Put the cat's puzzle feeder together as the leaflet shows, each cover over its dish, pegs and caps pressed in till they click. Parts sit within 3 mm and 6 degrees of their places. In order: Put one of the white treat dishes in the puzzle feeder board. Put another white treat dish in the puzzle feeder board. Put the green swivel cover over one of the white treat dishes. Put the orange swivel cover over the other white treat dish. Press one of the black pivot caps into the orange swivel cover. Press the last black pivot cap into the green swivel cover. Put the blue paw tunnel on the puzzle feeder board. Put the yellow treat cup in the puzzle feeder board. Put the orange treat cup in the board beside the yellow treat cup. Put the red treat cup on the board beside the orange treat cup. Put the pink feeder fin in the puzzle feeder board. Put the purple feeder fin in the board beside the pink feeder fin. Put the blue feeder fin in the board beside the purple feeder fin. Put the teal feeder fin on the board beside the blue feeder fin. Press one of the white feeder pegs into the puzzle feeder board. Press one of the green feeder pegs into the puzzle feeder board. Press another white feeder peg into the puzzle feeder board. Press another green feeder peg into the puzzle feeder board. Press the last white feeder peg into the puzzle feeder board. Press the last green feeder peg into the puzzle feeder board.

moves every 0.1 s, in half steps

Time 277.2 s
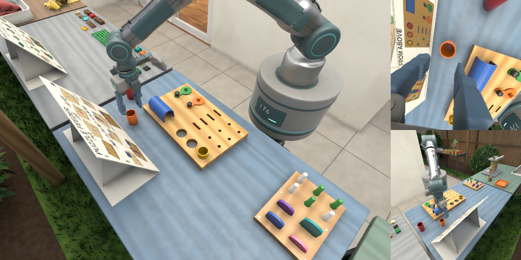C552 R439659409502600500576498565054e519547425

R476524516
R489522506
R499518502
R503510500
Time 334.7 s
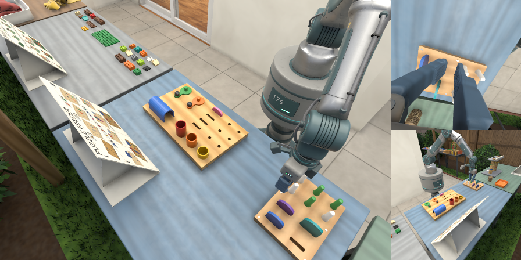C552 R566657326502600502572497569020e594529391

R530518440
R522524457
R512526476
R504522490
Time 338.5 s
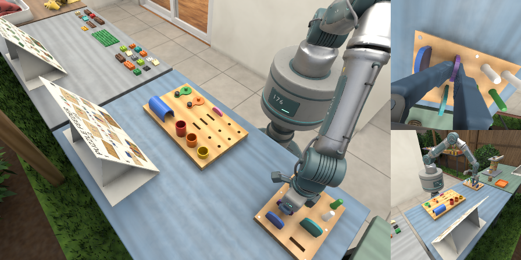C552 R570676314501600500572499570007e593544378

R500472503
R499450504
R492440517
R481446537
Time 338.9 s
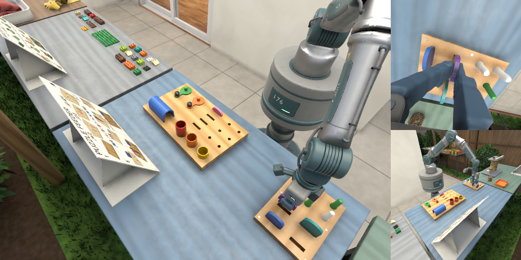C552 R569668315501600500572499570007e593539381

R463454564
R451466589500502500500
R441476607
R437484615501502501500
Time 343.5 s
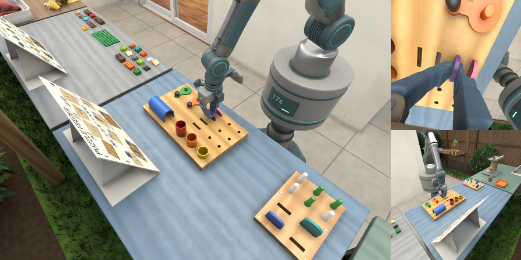C552 R515674410502600500577498564007e558527429

hold
hold
hold
hold
R502494501
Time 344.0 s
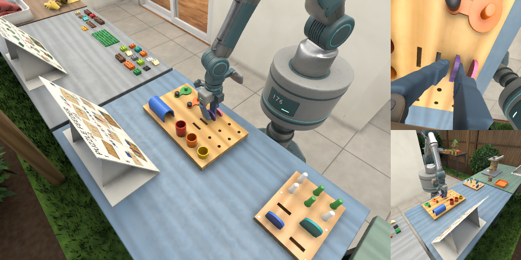C552 R515674410502600500577498564016e558527429

R503492503
R503482503
R503470500
R501460498
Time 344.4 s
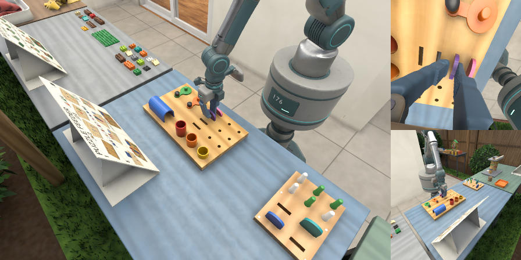C552 R515671410502600500577498564016e560525430

R504454495
R508450484
R517450467500498500503
R529458439
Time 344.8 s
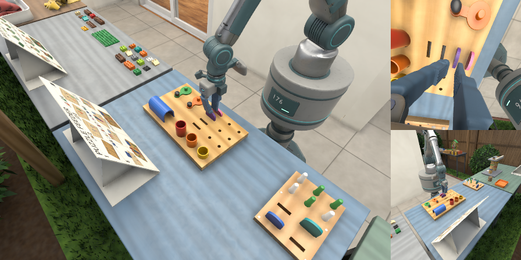C552 R516662408502600500577498564016e567520431

R540466414500498500500
R548478395
R550486388500496500500
R551492386498496499500
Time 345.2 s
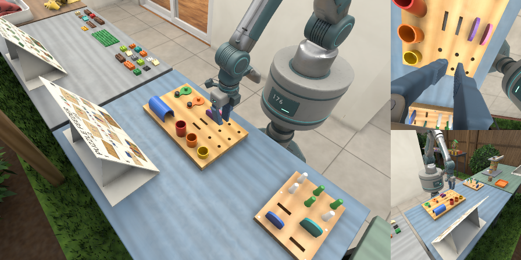C552 R525656386502600501576498565019e574519421

R552494387498496499500
R551494386498496499503
R552496386498496499500
R551496385499496499500
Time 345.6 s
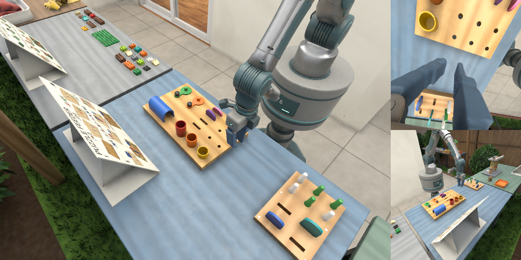C552 R534655364502600501574498567022e579522409

R552496385497496500500
R551496384496496499500
R550496388497496497500
R547496391499496499500
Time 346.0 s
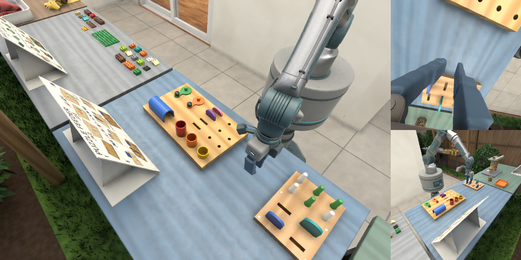C552 R545654340502600501573498569022e584528397

R547498396497496500500
R544502406
R537504416499498499500
R532510428499498499500
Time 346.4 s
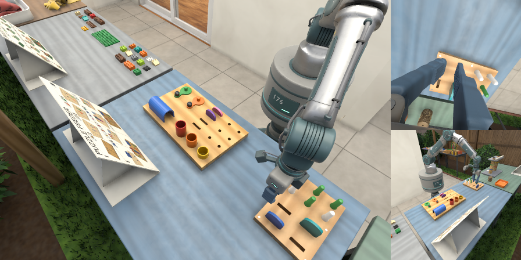C552 R555655316502600501571498570022e588536386

R527514439
R520520458497498500500
R513524470
R506524486
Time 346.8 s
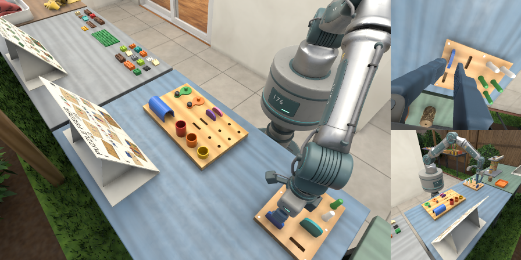C552 R560659305502600501570498571022e590544379

R503520497
R500510503
R501504504
R500500503
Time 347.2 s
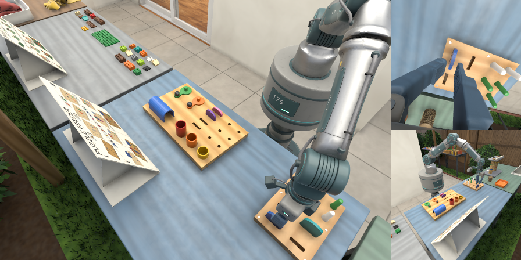C552 R560663304502600501570498571022e590546378

R500500503
R500498503
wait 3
R500496503
R499496504
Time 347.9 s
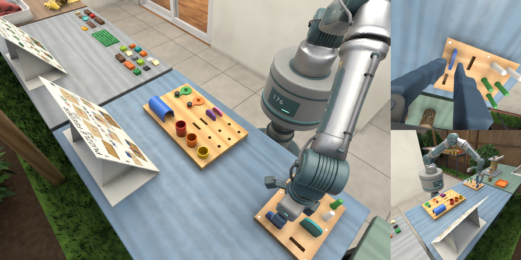C552 R560663304502600500570498571022e590546378

hold
hold
hold
R496506501500502500500
R493516501500506500500
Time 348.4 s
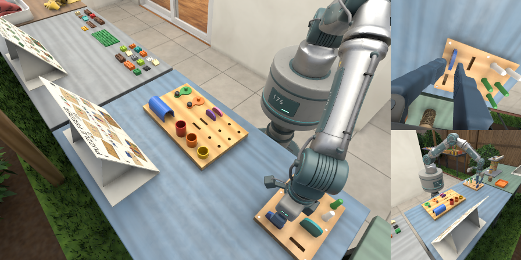C552 R560663305502600501570498571022e589546378

R493528501
R497532500
R500532503
R500526503
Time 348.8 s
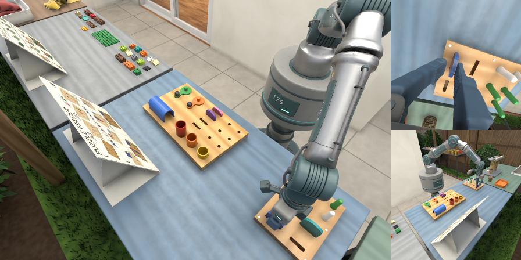C552 R559671304502600501572498569022e588550376

R499516501
R497508500
hold
hold
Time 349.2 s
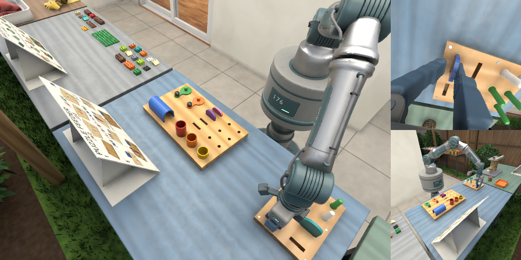C552 R558673304502600501572498569022e587552375

R500496503499500501484
hold
R500498503500500500500
hold
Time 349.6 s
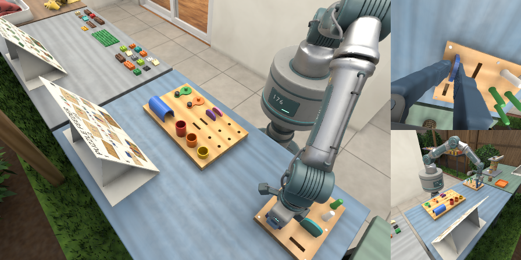C552 R558673304502600500572499569007e587552375

hold
hold
R501496501500500500497
hold
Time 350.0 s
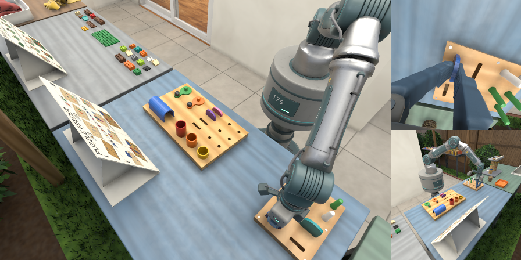C552 R558673304502600501572498569007e587552375

hold
hold
R501474504
R500450506
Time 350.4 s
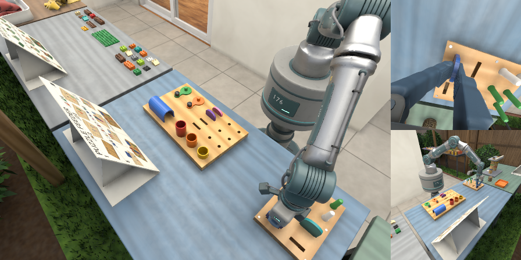C552 R558672304502600501572498569007e588551375

R493440516
R484448534
R470458560
R459466580
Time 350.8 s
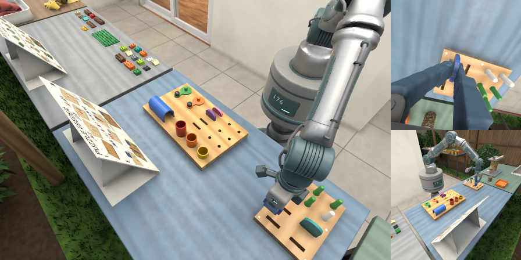C552 R554661313502600500572499569007e587542382

R451474597500502500500
R447482607
R445490613
R444494612501502501500
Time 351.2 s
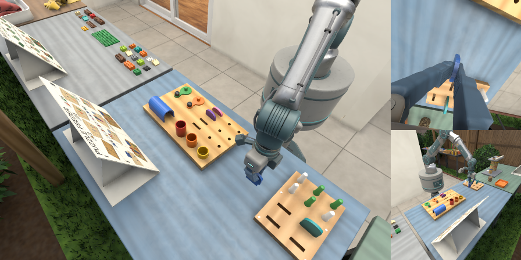C552 R542658335502600500573499569007e582532394

R444494612501504501500
R444494612
R444494611
R444494611501502501500
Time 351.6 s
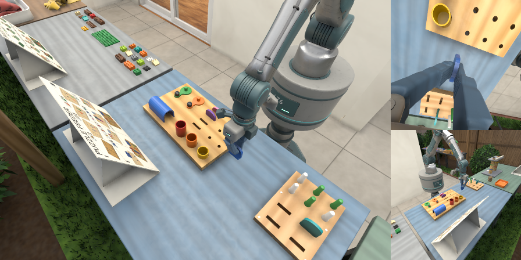C552 R530657359502600499574499568007e577525407

R443494613501504501500
R443494610
R445496607
R448496604503502500500
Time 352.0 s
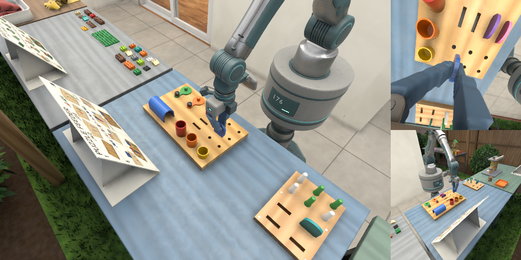C552 R519656382502600499575499566007e571522419

R453500595
R457504582502502501500
R464508569
R470514559
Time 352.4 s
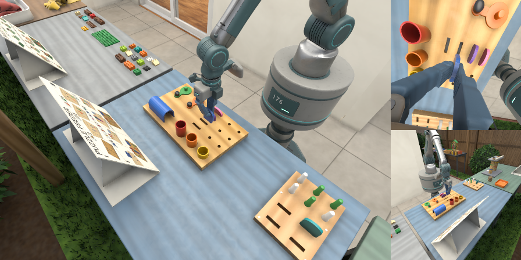C552 R510658399502600499575499566007e566522427

R479520546
R487526531
R493524515
R499518504
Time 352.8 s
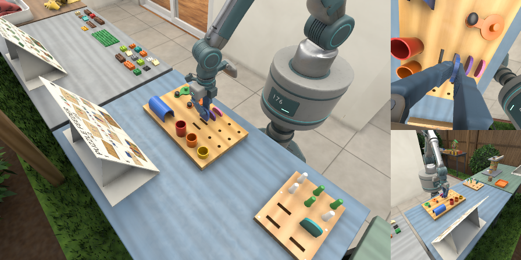C552 R507664405502600500575499566007e561525429

R503510500
R503504500
hold
hold
R503498500
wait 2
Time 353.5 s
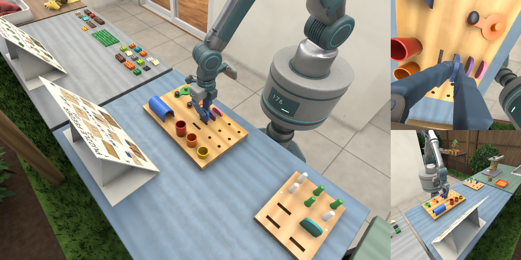C552 R507665405502600500576499566007e560526429

hold
R504498498
hold
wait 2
R501502498
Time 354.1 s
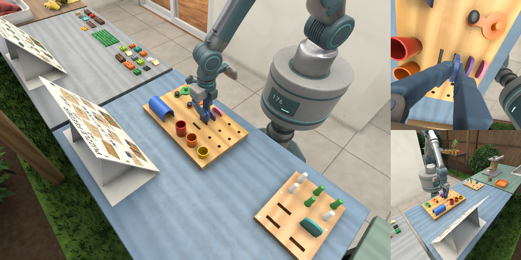C552 R507665404502600500575499566007e560526429

R503508497500502500500
R503508497
R503506500
R502504501
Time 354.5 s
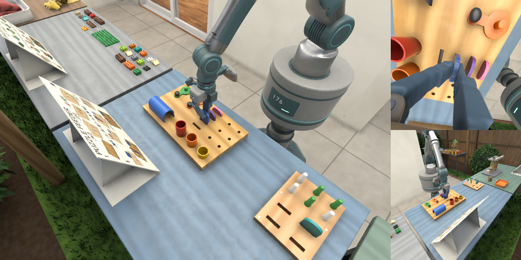C552 R507667404502600500576499565007e559527428

R502506501
R503510500
R503514500
R503514500
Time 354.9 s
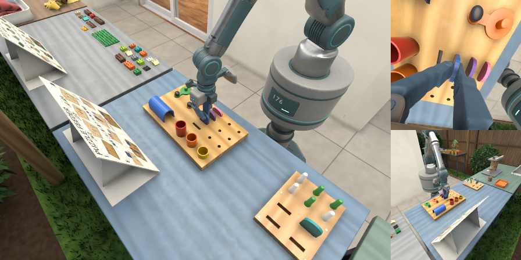C552 R507670404502600500576499565007e558528427

R503514500
R503508500
hold
hold
R503500500500500500509
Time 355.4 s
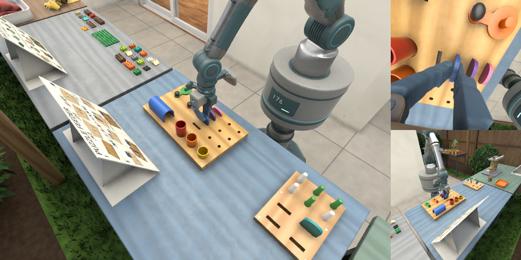C552 R507672404502600500576499565007e557529427

hold
hold
R502498501
R502496501
R503494503
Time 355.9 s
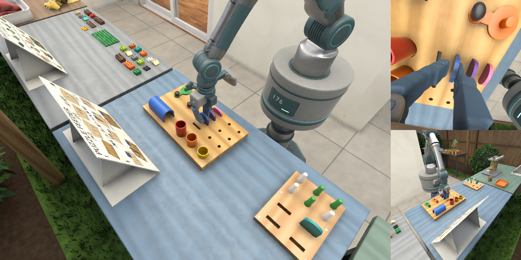C552 R507672404502600500576499565016e556530427

R504486501
R503476500
R503466500
R503456500
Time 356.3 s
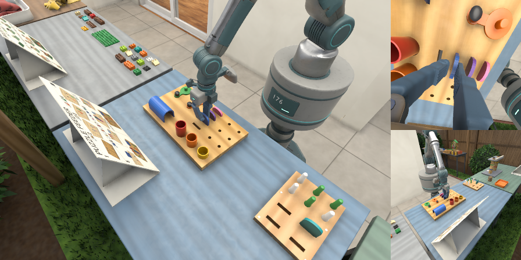C552 R508668404502600500576499565016e559527428

R508450494
R518448479
R533454457500498500503
R551462433500498500503
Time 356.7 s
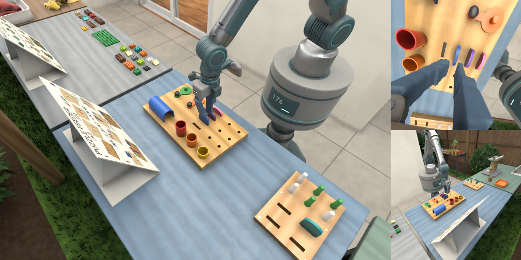C552 R511658399501600500576499565018e566521428

R567474415
R574482405
R577488400500498497500
R578492400
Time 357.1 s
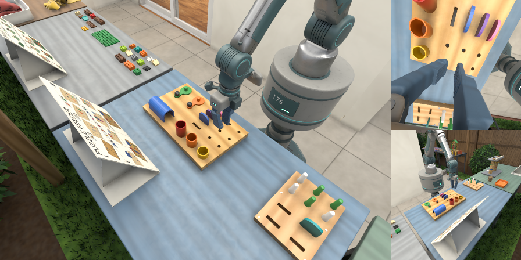C552 R526654380501600501575498566019e575519419

R577494400498498499503
R577496400
R578496399498496499500
R577496400
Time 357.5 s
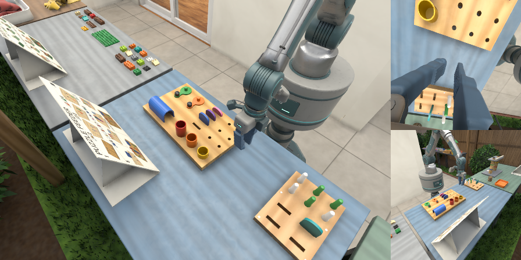C552 R542653358501600501574498567022e583520409

R577494399499498499500
R576494399497498500500
R576496399499496499500
R576496399
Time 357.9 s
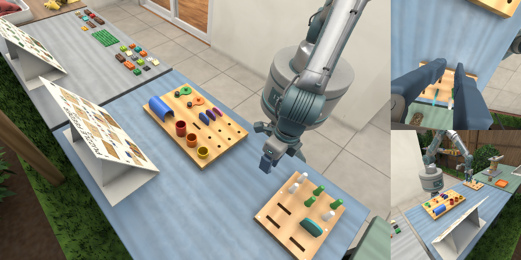C552 R558652337501600501573498568022e591524398

R574496403
R572496406497498500500
R567498412
R562502421497498497500
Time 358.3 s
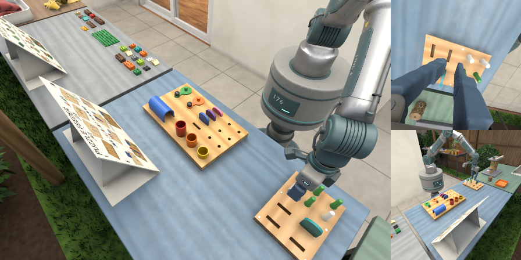C552 R573652316501600502572498569022e598531388

R553506429
R546512441
R536518454
R525522468
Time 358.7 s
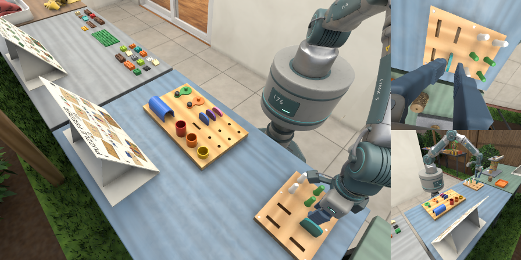C552 R583655303502600501572498569022e602538379

R515524481
R507522493
R501516501
R500506503
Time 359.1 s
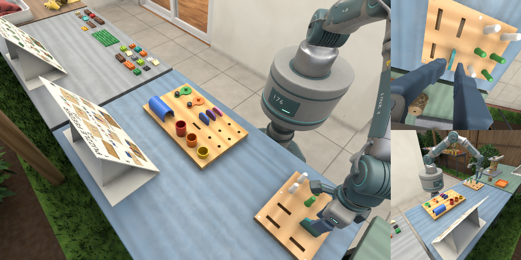C552 R585660300502600501572498569022e603542376

R500502503
hold
hold
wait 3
R499496504
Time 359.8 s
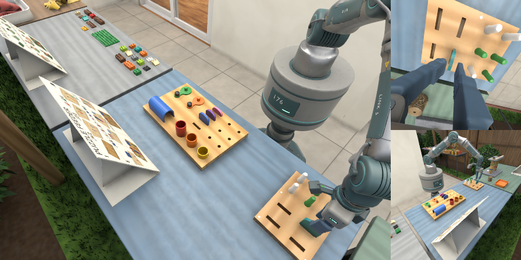C552 R585661300502600500572498569022e603542376

R497496506
hold
hold
hold
R499502499501498501500
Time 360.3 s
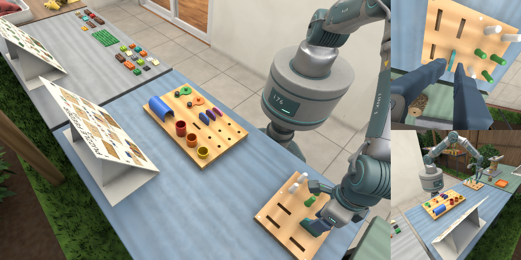C552 R585660300502600500572498569022e603542376

R496510496
R496528496
R499540499499500501500
R499538501
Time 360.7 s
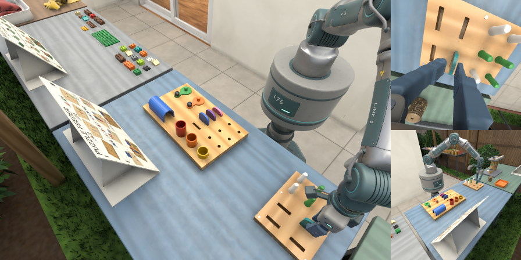C552 R584666299501600501571498570022e602546374

R500528503
R499514501
R499506501
hold
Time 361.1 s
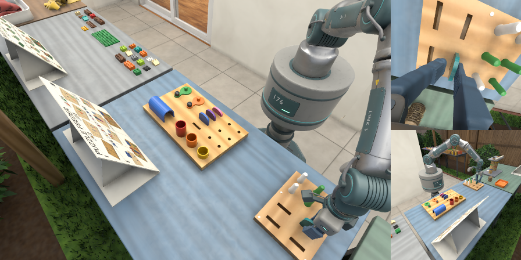C552 R584671299501600501571499570022e602549372

hold
R500498503500500500484
hold
hold
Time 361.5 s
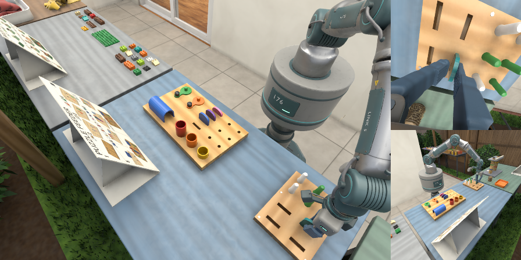C552 R584671299501600501571498570016e601549372

hold
hold
R501496501499500499497
hold
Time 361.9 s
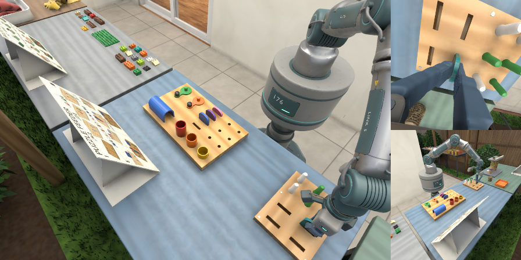C552 R584671299501600501571499570007e601549372

R500496503
hold
R501492504
R501474504
R500452506
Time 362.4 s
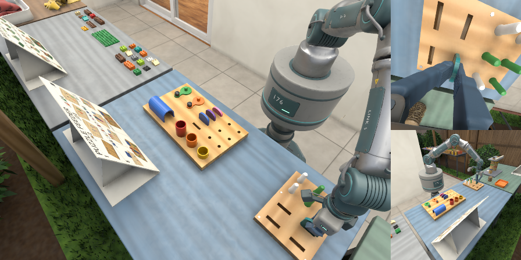C552 R584669299501600500571499570007e602548373

R490442516
R476444530
R455456551
R440466573
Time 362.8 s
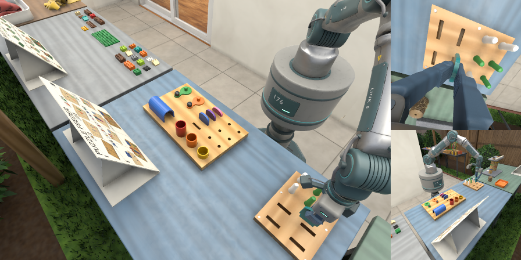C552 R579659305501600500571499570007e600539379

R429476587500502500500
R422484594
R418490599501502501500
R418494599501502501500
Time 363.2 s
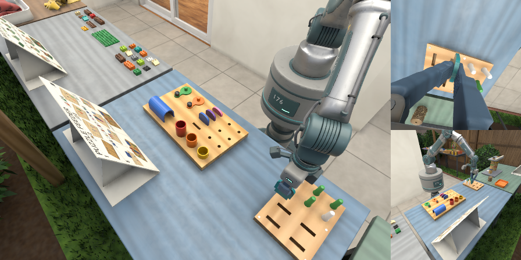C552 R562656324502600500572499569007e592530391

R419494599501502501500
R418494598501504501500
R418494599
R417494598501502501500
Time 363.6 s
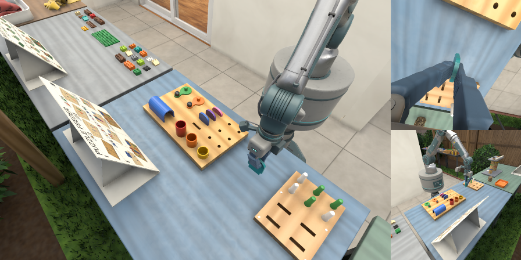C552 R545655345502600500573499568007e584525402

R418494598501502501500
R418496598501502501500
R418494599501502501500
R417494598501502501500
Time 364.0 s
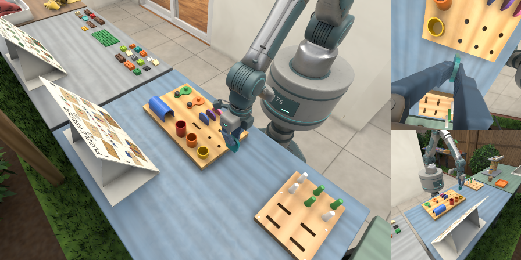C552 R528654365502600500574499567007e576522412

R420496595501504501500
R423498592
R429500584
R436504574
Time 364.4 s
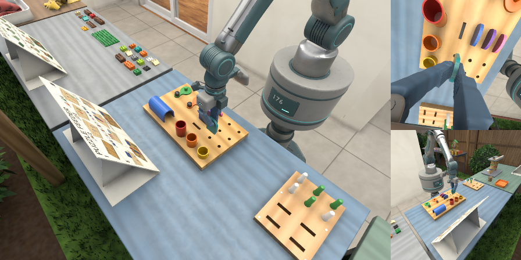C552 R511654385502600499575499566007e567523422

R446508562
R456512554
R467520541
R479526527500502503500
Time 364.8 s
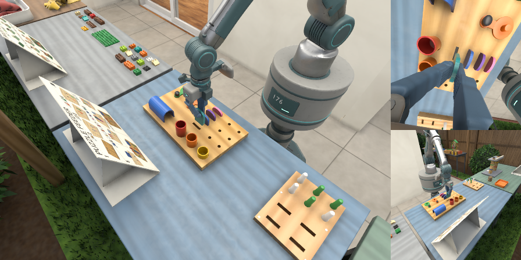C552 R502657396502600500575499566007e561526426

R489524512
R499520504
R502510501502500501500
R503504500
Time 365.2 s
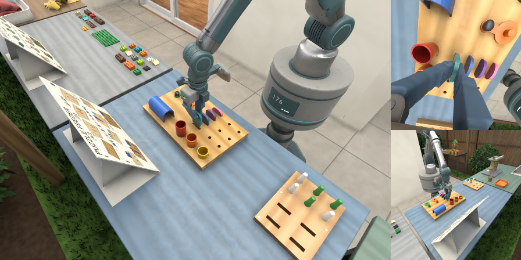C552 R500662398501600500576499565007e558528426

R503500500
hold
hold
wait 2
R504498498
